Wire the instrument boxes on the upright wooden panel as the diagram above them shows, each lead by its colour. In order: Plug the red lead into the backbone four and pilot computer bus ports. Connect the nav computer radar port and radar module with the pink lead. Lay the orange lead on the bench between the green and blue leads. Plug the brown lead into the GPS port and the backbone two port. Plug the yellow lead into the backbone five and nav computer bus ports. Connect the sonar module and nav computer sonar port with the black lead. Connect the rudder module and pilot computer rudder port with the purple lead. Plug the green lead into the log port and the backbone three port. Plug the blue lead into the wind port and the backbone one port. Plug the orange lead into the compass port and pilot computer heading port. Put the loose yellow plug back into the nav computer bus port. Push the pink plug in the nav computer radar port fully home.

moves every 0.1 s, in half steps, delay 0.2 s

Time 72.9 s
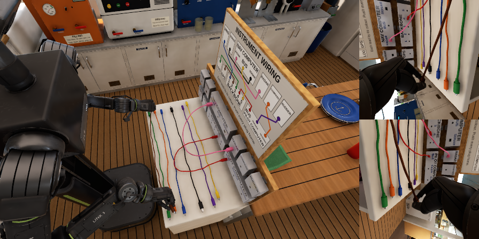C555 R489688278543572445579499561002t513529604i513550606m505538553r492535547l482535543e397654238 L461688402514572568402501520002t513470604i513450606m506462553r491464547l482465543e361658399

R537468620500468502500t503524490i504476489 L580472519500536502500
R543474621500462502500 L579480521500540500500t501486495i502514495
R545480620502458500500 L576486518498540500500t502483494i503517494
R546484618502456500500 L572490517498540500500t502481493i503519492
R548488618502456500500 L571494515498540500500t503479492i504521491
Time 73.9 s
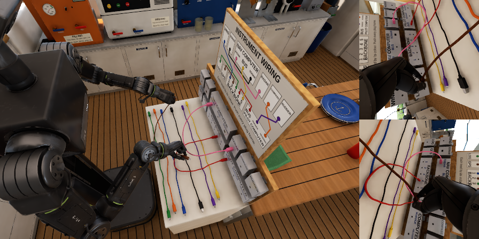C555 R505680327564572472540501592002t513529604i513550606m505537553r492536547l482535542e427666257 L492682408545572552425500566001t513470604i513450606m506462552r491464547l482465543e385651427

R546524616502452500500 L560528508498540500500
R547530614504454501500 L560532506500540500500
R545540612504454501500 L561538504498540500500
R546546610504456501500e595462551 L559542502498542500500
R545554605502456500500e598452556 L559548502498540500500e597450517
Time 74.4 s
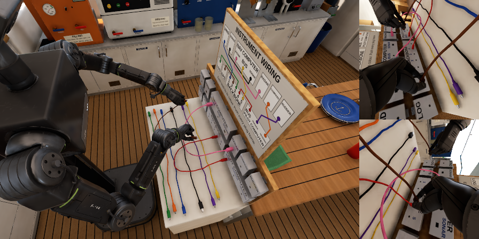C555 R516686355570572496505501600002t513530604i513550606m505537553r492536547l482535542e450662270 L507689409560572535450500587001t513470604i513450606m506462552r491464547l482465543e402640439

R547556597502458500500e594446563 L556546507500538498500e587476496
R543550578502468500500e573450563 L550536508502530499500e567500479
R536536554502480500500 L536520503500524498500e543516473
R522520528 L519508496e525514479
Ri505474488 Lt502483493i503517493
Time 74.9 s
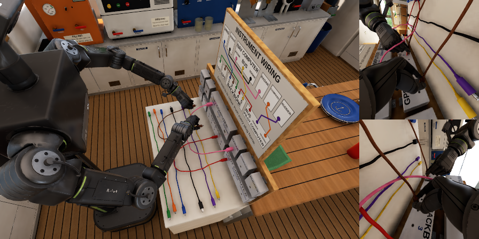C555 R526697376568572515478500598002t513530604i513550606m505537553r492536547l482535542e466653283 L519698410567572519473500596001t513470604i513450606m506462552r491464547l482465543e418635438

R502500500 Lt502489496i502511496
Rt502517494i504481492 L499498498t502488496
Rt501511496i502486495
R502498499 L502498500500502500500
R518496502500502502500t501512496 L518496504500504500500
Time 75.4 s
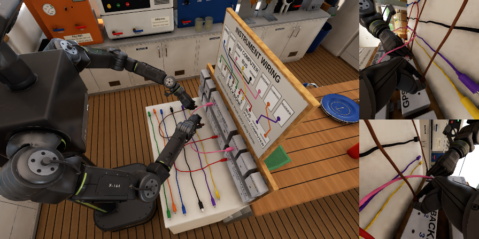C555 R527698377568572516477500597003t513529605i513549606m505537553r492536547l482535542e468651285 L520698409567572516476500597002t513471604i513449606m506462552r491464547l482465543e419636437

R534494504 L535494508500508500500
R542494506499504504500 L543492508500508498500
R538496503 L537494507500508498500
R524496502 L522496501
L508496500
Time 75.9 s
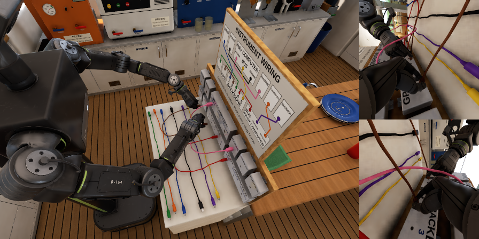C555 R533698379567573515478500598003t513528604i513549606m505537553r492536547l482535542e471649288 L525698411568572513480501598002t513471604i513450606m506462552r491464547l482465543e423638434

hold
hold
hold
hold
hold
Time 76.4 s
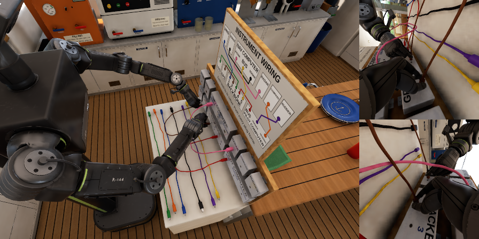C555 R535698379567573515479500598003t513528604i513549606m505537553r492536547l482535542e472646290 L528697411569572512482501598002t513471604i513450606m506462552r491464547l482465543e426638432

hold
R497498495 L497496495
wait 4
R498498501 L500500498
R499498506500500498500 L502504499
R501498506 L503504497
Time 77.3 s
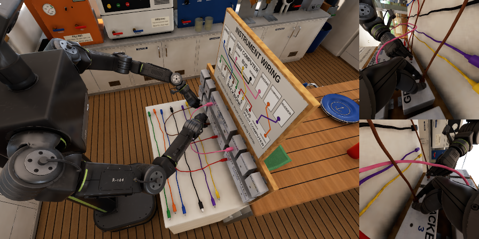C555 R535698379567573515479500598003t513528604i513549606m505537553r492536547l482535542e472647289 L527697411569571512482501598002t513471604i513450606m506462552r491464547l482465543e426638432

R503498505 L505502497
R506498501 L507498497
R506498499 L508498500
hold
Rt501514496i503486495
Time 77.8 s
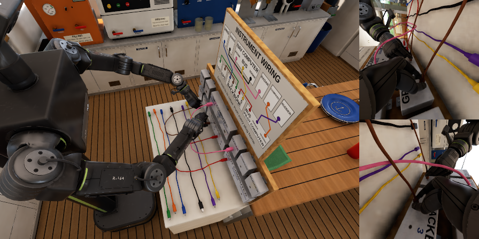C555 R536698380567573515479500598003t513528604i513549606m505537553r492536547l482535542e473646291 L529698411569572512482501598002t514471604i513450606m506462552r491464547l482465543e427639431

R502498499t501517495i503483494 Lt500485495i502514495
Rt501519493i503481492 Lt500483494i502516494
Rt501521492i503479491 Lt500481493i503519493
Rt502523491i503477489 Lt501479491i504521491
Rt502525489i501475487 Lt502477490i505523490
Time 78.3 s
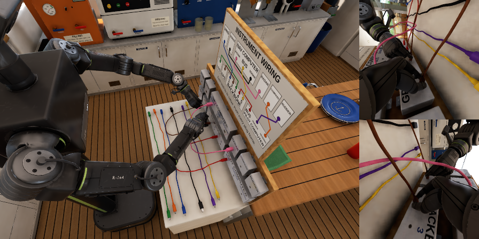C555 R536698380567573515479500598003t513528605i515549606m505537553r492536547l482535542e473645292 L529698411569572512482501598002t514470604i513450606m506462552r491464547l482465543e428639431

Lt502477489i505524489
Rt503525489
Li505524489
hold
hold
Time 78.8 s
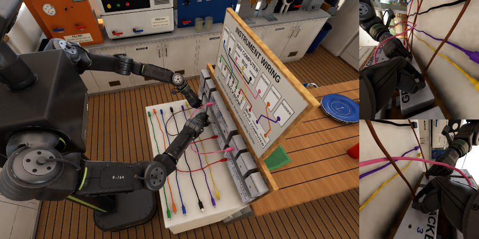C555 R536698380567573515479500598002t513528605i514549606m505537553r492536547l482535542e473645292 L529698411569572512482501598000t512467603i513451606m506462552r491464547l482465543e428639431

hold
hold
hold
hold
hold
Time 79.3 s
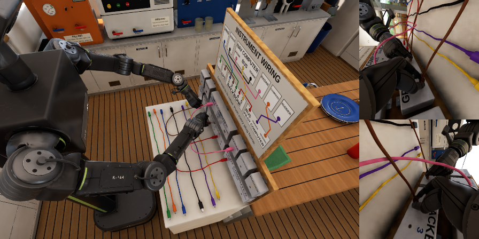C555 R536698380567573515479500598002t513529605i514549606m505537553r492536547l482535542e473645292 L529698411569572512482501598000t512467603i513451606m506462552r491464547l482465543e428639431

hold
hold
Lt505480491
hold
hold
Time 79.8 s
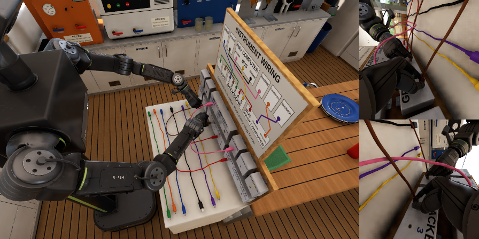C555 R536698380567573515479500598002t513528605i514549606m505537553r492536547l482535542e473645292 L529698411569572512482501598000t511467603i513451606m506462552r491464547l482465543e428639431

hold
R504498499t503527488i505474487 L504498501t504478490i505525488
R509498498t503529487i505472485 L510498502t505476489i506526487
R513498499t503529486 L513498505t505476488
R517498498 L515498506t505475488
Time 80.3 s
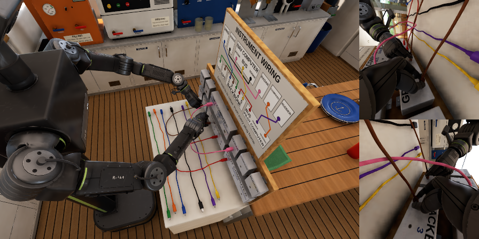C555 R536698380567573515479500598002t513529605i513548606m505537553r492536547l482535542e473645292 L529698411569572512482501598000t512468603i513451605m506462552r491464547l482465543e428639430

R521500499 L517498506
R523500499 L519498507
R523500499 L519500505
R523500499 L521500505
hold
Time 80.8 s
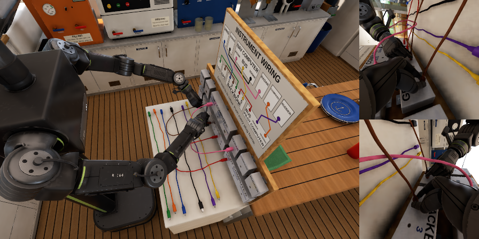C555 R538697380567573515478500598002t515529605i514549606m505537553r492536547l482535542e475643295 L531698412569572512482501598000t515468604i513450606m506462552r491464547l482465543e431639428

R515500497500500498500 Lt500475487i506527486
R505500497 L504500501
R499500498 L498502500
R499500498 L497502497t499475488i506528486
hold
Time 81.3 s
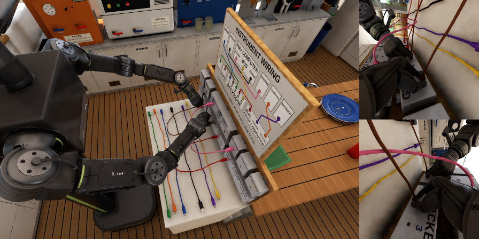C555 R539697380567573515478500598002t516529605i514549606m505537553r492536547l482535542e475643294 L532698412569572512482501598000t516469604i513450606m506462552r491464547l482465543e431639428

hold
hold
Rt501522491i504478490 L500500498500500502500t499480491i504522490
Rt500508498i501492498 Lt499493498i501508498
Rt500499500i500501500 Lt500501500i500499500
Rt500499500i500501500 Lt500501500
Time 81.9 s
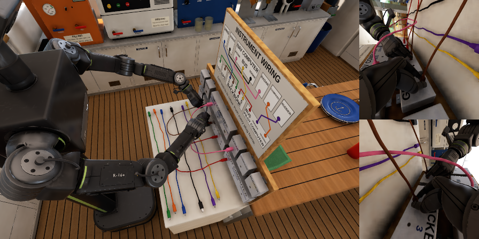C555 R539698380567572515478500598002t515529605i513549606m505537553r492536547l482535542e475643294 L532698412569572512482501598001t515470604i513450606m506462552r491464547l482465543e430639429

Rt500498500i500502500 Lt500501500i500498500
Rt500498500 Lt500502500i500498500
Rt500495499i500505499m500500501r500499501l500500501 Lt500506500i500495500m500500502r500501501l500500501
Rt498494500i499507499m500499504r500498503l500499503 Lt499507500i500495499m500500503r500502503l501502502
Rt498496500i499505499r500499505l500498505 Lt498505500i500497499m500502505r500501505l500501503
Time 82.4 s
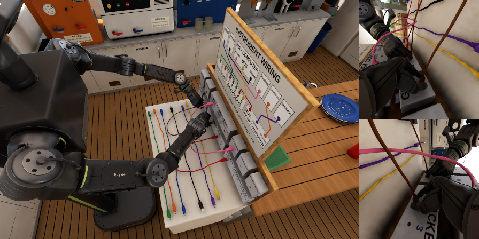C555 R539698381567572515478500598006t515526605i513552606m505537553r492536547l482535542e475643294 L532698412568572512482501598005t515473604i513447606m506462552r491464547l482465543e431639429

Rm500499506l500499503 Lt498502500m500502506l501502504
R495496497t499500500r500500502 L497498497m500501506r500500502l500501505
R479492495m500500504r500500502l500500501 L481492493m500499505r500500502
R462482487 L465482490
R455458465502502500500m500500502r500500502 L449464488502492500500r500500502e453472552
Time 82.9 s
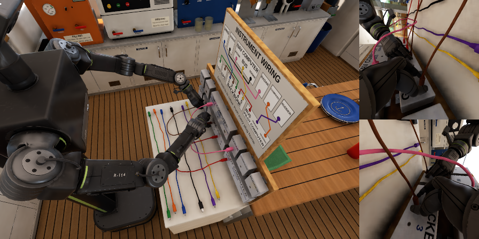C555 R539698380567572515478500598014t513521605i512558605m505536560r492534552l482533547e474644293 L532698412568572512482501598013t513479604i513443605m506464560r491466552l482468548e430639429

R458436443502508500500r500500502l501500501 L445450491502484500500r500500502e450454562
R460428418500520500500m500501501l501500501 L450452494502472500500
R459432406500530500500r500500502l500500501 L462460495500464500500
R456446399500540500500l500500501 L475472494498460500500r500500501
R456458399500544500500l500500501 L482478496496458499500
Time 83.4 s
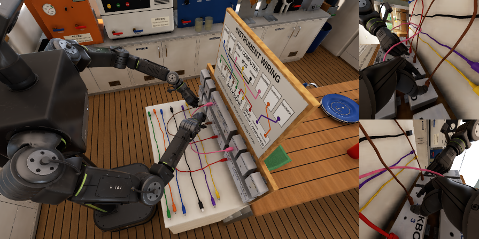C555 R530687371568573511484500599014t513521605i512558605m506536562r492534554l482533548e468652277 L522691411566572521471499596013t513479604i513443605m506463562r491466555l482468550e420630441

R457472403498548500500 L485488501499456498500
R459480406499548498500l500500501 L486492507500452498500
R462488409499548498500 L487498509500452498500
R466494412499548498500 L489500510500450498500
R471500413498548500500 L491504510500452500500
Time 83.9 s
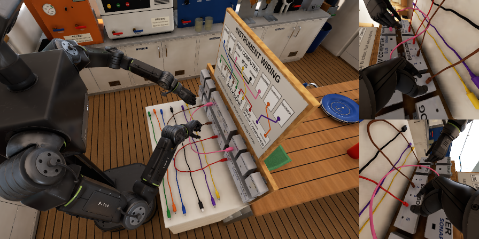C555 R522680352568573492513500599014t513521605i512558605m506537562r492534556l482533549e457659267 L519688412558572537446500584013t513479604i513443605m506463562r491466555l482468550e414637439

R477504416498548500500 L491508512502452500500e492554449
R485508416500548500500 L491510512502452500500e498548448
R491512418498548500500 L491512512502452500500
R499516419498548500500 L491514512502452500500
R507520419498548500500 L493516513502452500500
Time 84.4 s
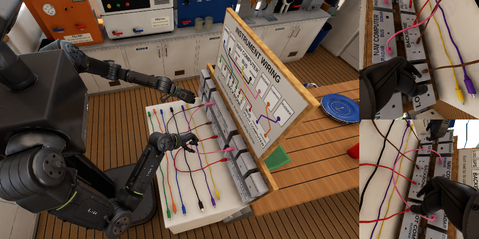C555 R516680331561572467548499588014t513521605i512558605m506537562r492534556l482533550e441664262 L516689415540572556418500558013t513479604i513443605m506463562r491466555l482468550e410650427

R519522420498548500500 L492520515502452500500
R529526421498546500500e473512526 L492520515502454500500
R541532421498546500500e481510535 L492520515502454500500
R551536424500546500500 L494522515502454500500
R563542427500546500500e528496527 L494524517500452500500
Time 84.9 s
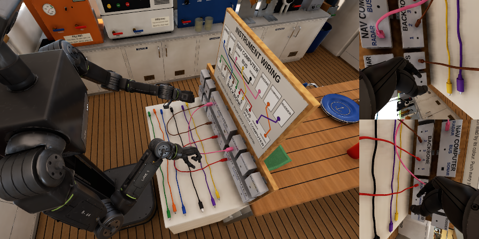C555 R519685313546572448575500566014t513521605i512558605m506537562r492534556l482533550e435666265 L514693419519572567404500527013t513479604i513443605m506463562r491466555l482468550e412658415

R575548427498548500500e549492526 L496526516500452502500
R588554433498546500500e564486534 L496528516500454502500
R591558439500544500500e570482543 L497530514501456502500
R574552456500536498500 L497530512502462500500
R550544473500526498500 L499526506502472500500
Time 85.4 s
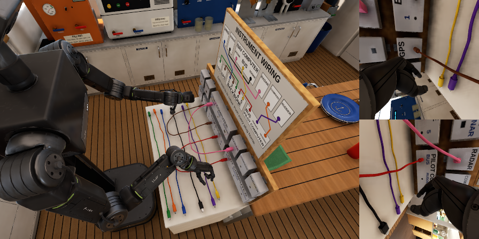C555 R534695298526572435593500537014t513521605i512558605m506537562r492534556l482533550e444665271 L513698423495572569400500493013t513479604i513443605m506463562r491466555l482468550e418661404

R526528488500514498500 L498516501
L496508499
L496502499500498500500
hold
hold
